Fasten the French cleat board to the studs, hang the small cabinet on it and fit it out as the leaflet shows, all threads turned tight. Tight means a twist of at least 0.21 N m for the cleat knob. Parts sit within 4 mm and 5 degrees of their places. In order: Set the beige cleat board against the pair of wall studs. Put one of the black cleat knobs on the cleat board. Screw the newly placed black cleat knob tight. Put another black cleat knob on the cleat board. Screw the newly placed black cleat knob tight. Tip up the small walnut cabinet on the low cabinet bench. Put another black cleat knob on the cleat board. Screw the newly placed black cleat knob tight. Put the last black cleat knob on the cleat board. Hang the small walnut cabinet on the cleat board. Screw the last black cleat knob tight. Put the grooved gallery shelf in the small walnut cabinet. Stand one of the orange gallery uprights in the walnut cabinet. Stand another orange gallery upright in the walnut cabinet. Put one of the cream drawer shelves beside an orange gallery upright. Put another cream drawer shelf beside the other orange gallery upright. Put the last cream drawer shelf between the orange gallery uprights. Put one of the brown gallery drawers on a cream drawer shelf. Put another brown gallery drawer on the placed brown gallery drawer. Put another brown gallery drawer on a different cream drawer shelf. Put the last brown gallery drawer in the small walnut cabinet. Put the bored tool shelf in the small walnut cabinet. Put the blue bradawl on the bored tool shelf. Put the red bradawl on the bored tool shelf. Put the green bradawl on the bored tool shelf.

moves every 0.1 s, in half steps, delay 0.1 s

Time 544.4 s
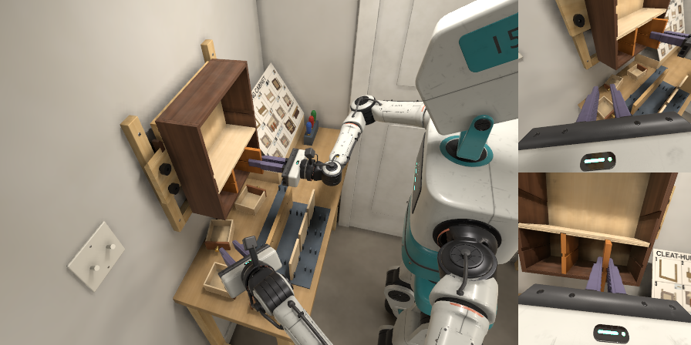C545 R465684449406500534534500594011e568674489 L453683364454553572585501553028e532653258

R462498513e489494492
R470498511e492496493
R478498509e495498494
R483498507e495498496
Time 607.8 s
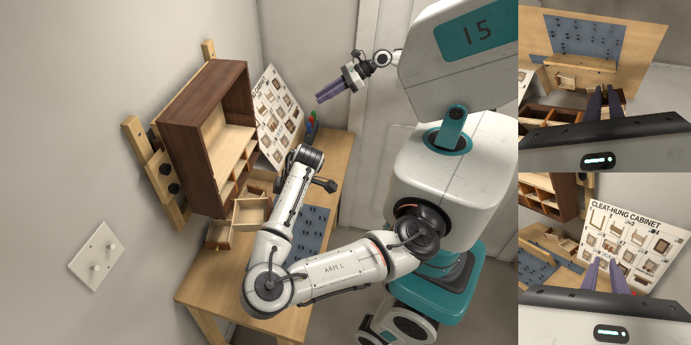C545 R531683526415553497497500600024e660650505 L485688393467593515485511402015e481637314

L491466526490532514500
L487474521493524512500
L487484513497516507500
L488492508
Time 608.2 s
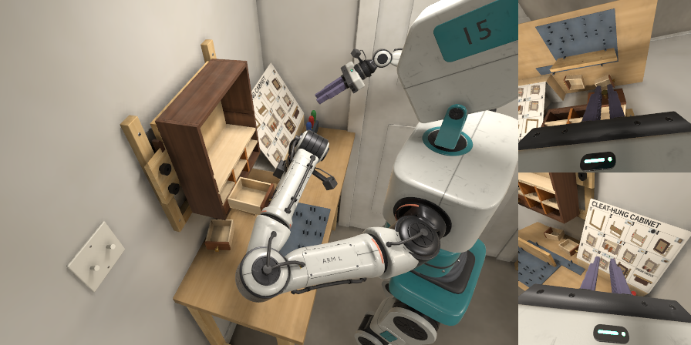C545 R531683527415553497497500600024e660650505 L483681398461590518461501408015e480634319

L491496504
L497500502499500503500
hold
L500500500500500500500
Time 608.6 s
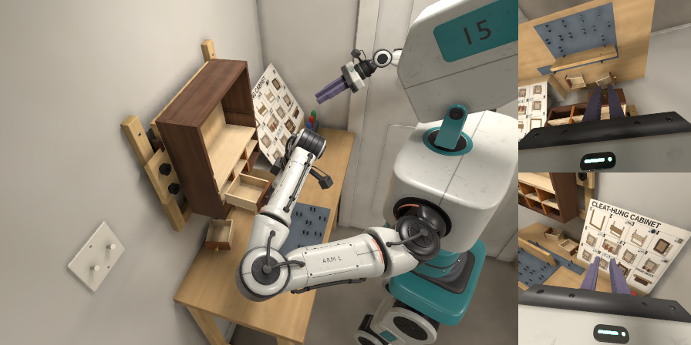C545 R531683526415553497497500600024e660650505 L482680400461590519458500409015e480634319

hold
hold
hold
L497502502
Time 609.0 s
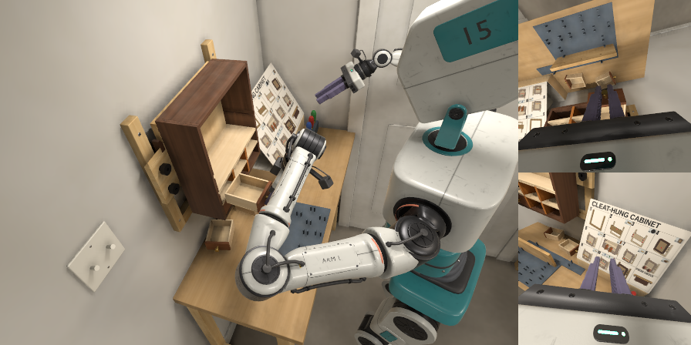C545 R531683526415553497497500600024e660650505 L482680400460590519458500409015e480634319

L492504503
L489504502499500498500
L488502503
L489500505
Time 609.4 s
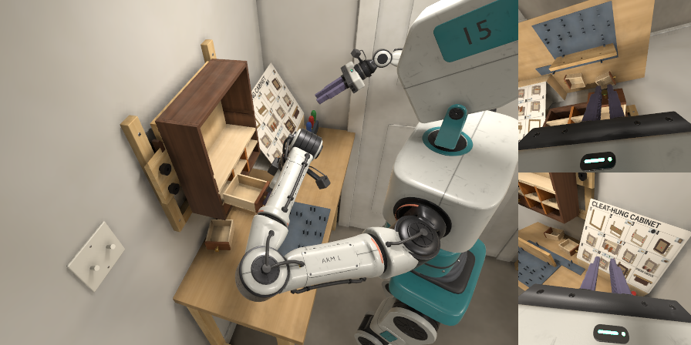C545 R531683526415553497497500600024e660650505 L480681400461590518458500409015e480634319

L489500505
L488500501501500502500
L489498498
L490498500
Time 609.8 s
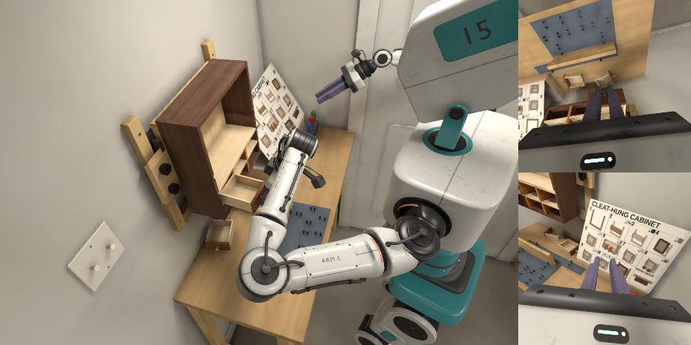C545 R531683527415553497497500600024e660650505 L478681401461590518458500409015e480635319

L487498506500498500500
L482500512500494500500
L476500519500490500500
L471498522500490500500
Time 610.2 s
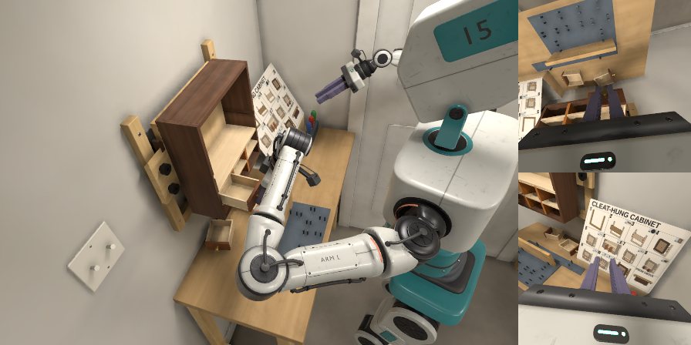C545 R531683527415553497497500600024e660650505 L474681403461590517460500408015e479635320

L465498524500492500500
L460500523499494498500
L456500521
L455498519502498499500
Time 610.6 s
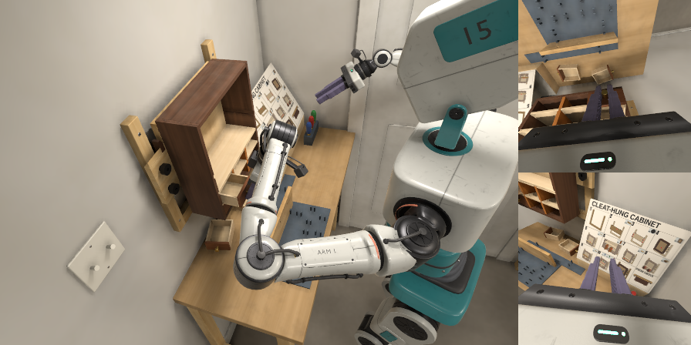C545 R531683526415553497497500600024e660650505 L467681407461591514465500406015e478635325

L455500516e500496507
L461500514501500502500
L467498513
L474498511
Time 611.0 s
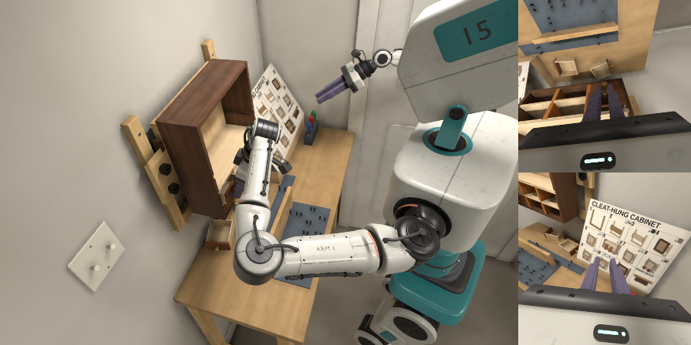C545 R531683526415553497497500600024e660650505 L457681411461591514466500406015e478635328

L480500506
L486500505
L491498504
hold
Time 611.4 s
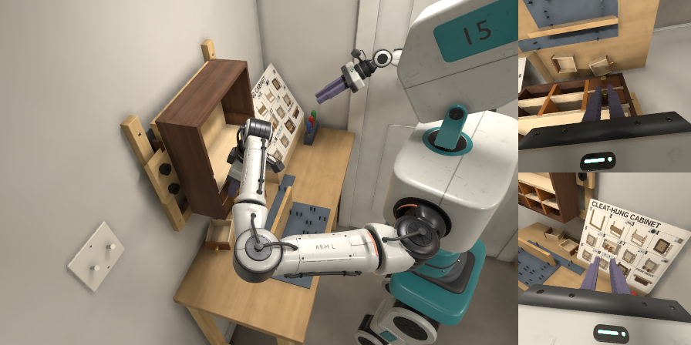C545 R531683526415553497497500600024e660650505 L453681412461591514466500406015e478635329

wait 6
L499500498
hold
hold
hold
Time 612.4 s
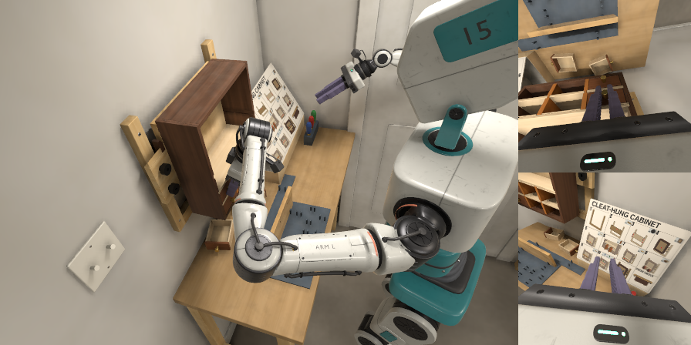C545 R531683526415553497497500600024e660650505 L453681412461591514466500406015e477635329

L498500501500500500517
hold
hold
hold
L500496500
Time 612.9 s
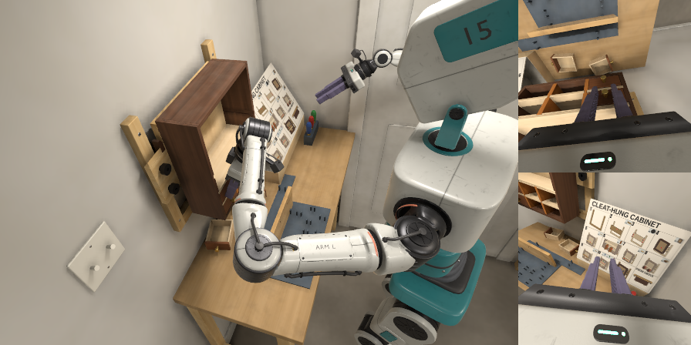C545 R531683526415553497497500600024e660650505 L453681412461591514466500406032e477635329

L503490498
L509482496
L515472494502498499500
L522472490505492497500
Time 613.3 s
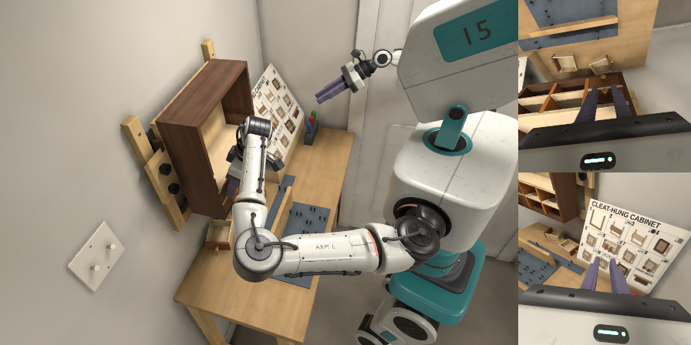C545 R531683526415553497497500600024e660650505 L454679412461591514466500406032e478634329

L528482484508486494500
L529500478516478491500
L528520474523468487500
L520538469526462485500
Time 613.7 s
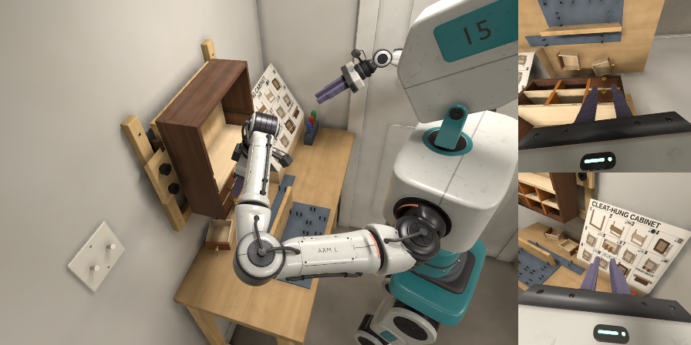C545 R531683527415553497497500600024e660650505 L459675409463591517476509403032e478634325

L513550469526460482500
L504558471527460479500
L494562473529460478500
L486566473527460476500
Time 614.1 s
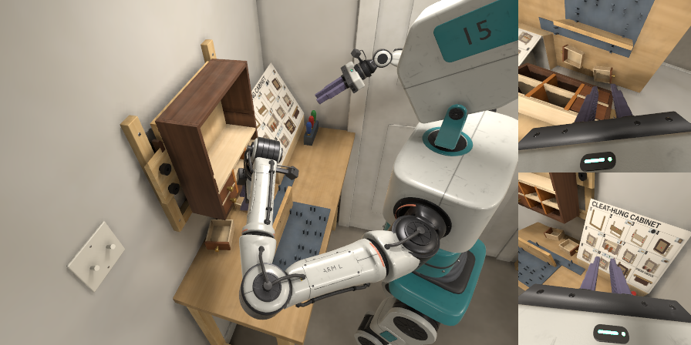C545 R531683526415553497497500600024e660650505 L462685402468591526508529405032e481641312

L481568476526462475500
L475568481526462475500
L469570483525462473500
L465572485526464470500
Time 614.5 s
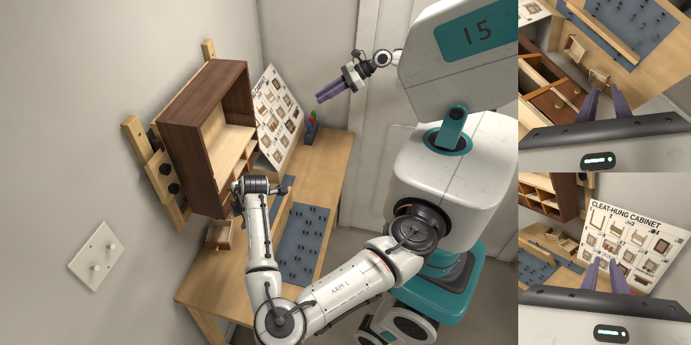C545 R531683526415553497497500600024e660650505 L458700397476590536541543420032e487649299

L460574488526464470500e516512474
L458574492525464469500
L454572497523466467500
L451574499522466465500
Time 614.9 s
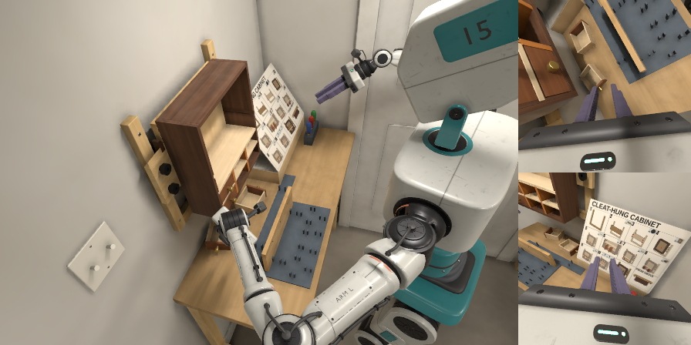C545 R531683526415553497497500600024e660650505 L450716395485587548571543444032e490652294

L447574505521468464500
L445572511520470462500
L444572517520470462500
L446568520518474463500
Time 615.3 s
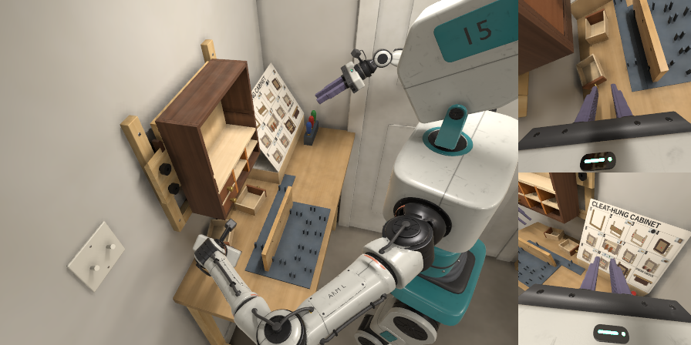C545 R531683526415553497497500600024e660650505 L438732396496581559591527469032e487658300

L450560519515478465500
L461546517512482472500
L472530512509488482500
L483516507504492492500
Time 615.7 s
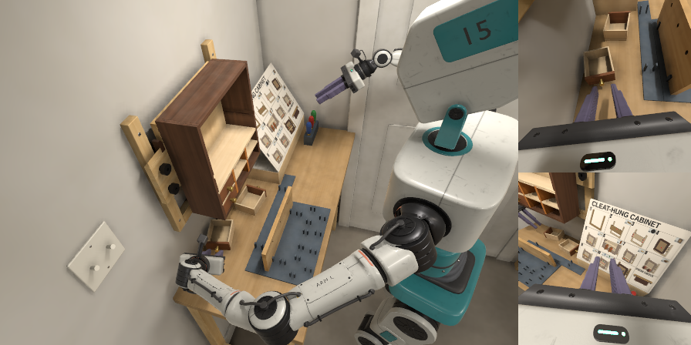C545 R531683527415553497497500600024e660650505 L428745400506573568599504487032e482670314

hold
L500502500500500500500
L500502500500500500500
L500502500
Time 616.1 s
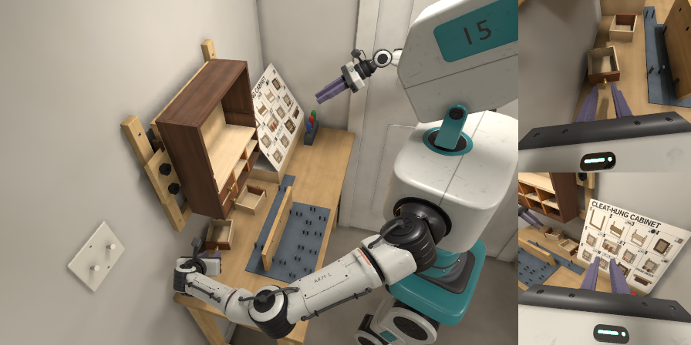C545 R531683526415553497497500600024e660650505 L426747401506571570600500491032e482672318

hold
hold
hold
L499502503
L500506507
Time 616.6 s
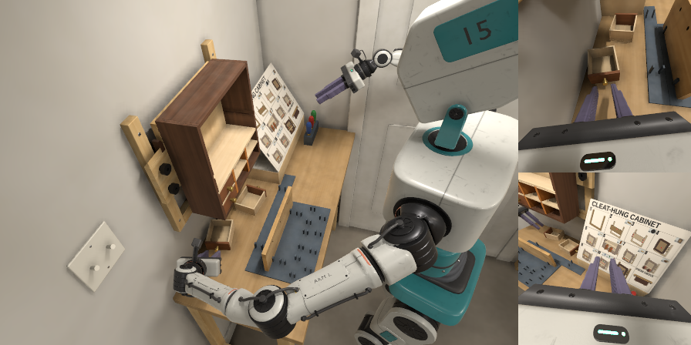C545 R531683526415553497497500600024e660650505 L426747401506571570600500491032e482672318

L502514513e496500515
L504518519
L503522525
L504526527
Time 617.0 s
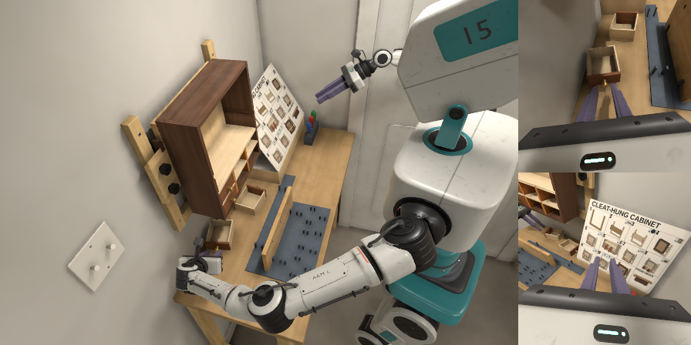C545 R531683526415553497497500600024e660650505 L426750404506571570600500491032e481673321

L503524525
L502520521
L501514516
L501510509500500500468
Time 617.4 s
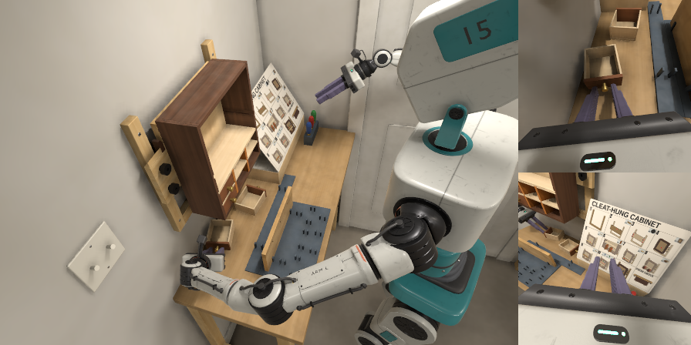C545 R531683526415553497497500600024e660650505 L427755409506571570600500491032e481676326

L501504504
hold
hold
hold
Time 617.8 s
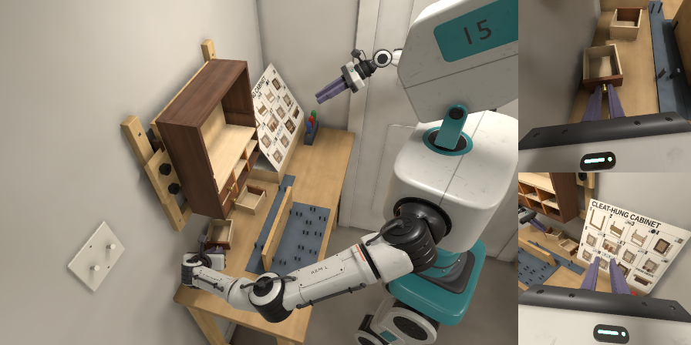C545 R531683526415553497497500600024e660650505 L427756410506571570600500491015e481677328

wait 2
L500496500
L500488500
L503478501500498500500
L507470503499496498500
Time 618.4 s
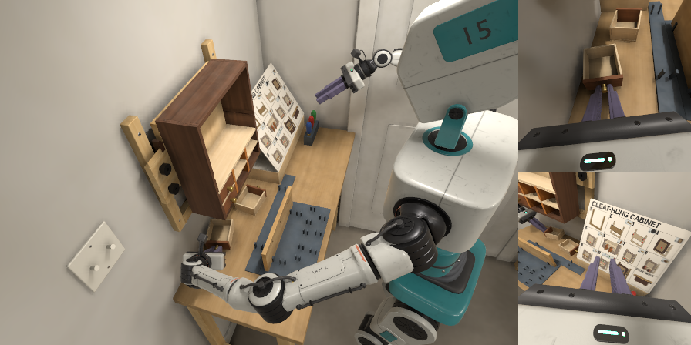C545 R531683526415553497497500600024e660650505 L427755410506571570600500491015e481677327

L522466504500492493500
L538462510500486486500
L560462517498480479500
L577462525497472475500e505454451
